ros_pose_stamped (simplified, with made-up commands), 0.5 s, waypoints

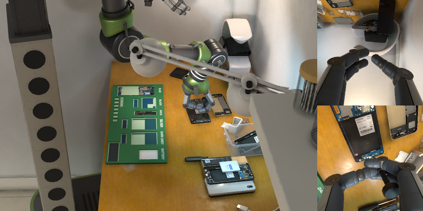R 405 -130 46, 17 -6 -98, 94 -29 18, 0, tips 0 4 125, 12 -1 128, -12 4 128. L 438 165 302, 71 -29 -64, 35 94 -4, 4, tips 0 11 146, 12 -10 147, -12 -10 147. Base. Camera -115 -1398 1054, 23 78 -58, 96 -28 0
right_pose: {position: {x: 0.4047, y: -0.1301, z: 0.0458}, orientation: {x: 0.801, y: 0.592, z: 0.050, w: 0.074}}
right_gripper: {position: 0.0000}
right_thumb: {thumb_x: 0.0000, thumb_y: 0.0039, thumb_z: 0.1248}
right_index: {index_x: 0.0115, index_y: -0.0011, index_z: 0.1283}
right_middle: {middle_x: -0.0115, middle_y: 0.0037, middle_z: 0.1276}
left_pose: {position: {x: 0.4381, y: 0.1650, z: 0.3024}, orientation: {x: 0.154, y: 0.892, z: -0.092, w: 0.415}}
left_gripper: {position: 0.0042}
left_thumb: {thumb_x: 0.0000, thumb_y: 0.0109, thumb_z: 0.1457}
left_index: {index_x: 0.0115, index_y: -0.0103, index_z: 0.1467}
left_middle: {middle_x: -0.0115, middle_y: -0.0103, middle_z: 0.1465}
base: {forward: 0.0000, left: 0.0000, turn_left: 0.000}

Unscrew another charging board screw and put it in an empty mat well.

right_pose: {position: {x: 0.4118, y: -0.1473, z: 0.0442}, orientation: {x: 0.260, y: 0.962, z: 0.080, w: 0.028}}
right_thumb: {thumb_x: 0.0000, thumb_y: 0.0182, thumb_z: 0.1119}
right_index: {index_x: 0.0115, index_y: -0.0153, index_z: 0.1186}
right_middle: {middle_x: -0.0115, middle_y: -0.0071, middle_z: 0.1206}
left_pose: {position: {x: 0.4382, y: 0.1649, z: 0.3025}, orientation: {x: 0.154, y: 0.892, z: -0.092, w: 0.415}}
left_gripper: {position: 0.0046}
left_thumb: {thumb_x: 0.0000, thumb_y: 0.0117, thumb_z: 0.1462}
left_index: {index_x: 0.0115, index_y: -0.0108, index_z: 0.1466}
left_middle: {middle_x: -0.0115, middle_y: -0.0104, middle_z: 0.1465}
base: {forward: -0.0001, left: 0.0000, turn_left: 0.000}
